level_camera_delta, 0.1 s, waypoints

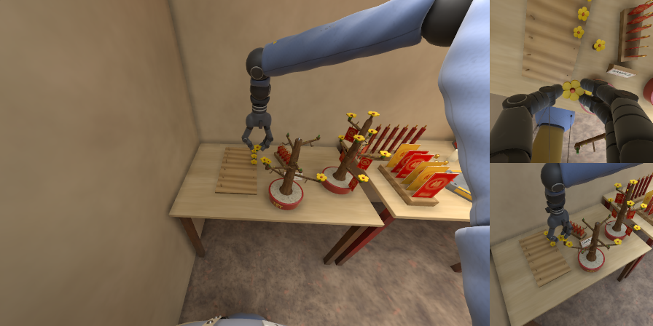R 58 459 647, 0 100 1, 99 0 14, 28, tips 0 -26 176, 15 25 178, -15 24 178. Base. Head 3 41. Camera 720, 0 66 75, 100 0 0

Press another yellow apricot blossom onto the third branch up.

R518451436499506500486t500508498i500494498m500494498 B500500500 E499500
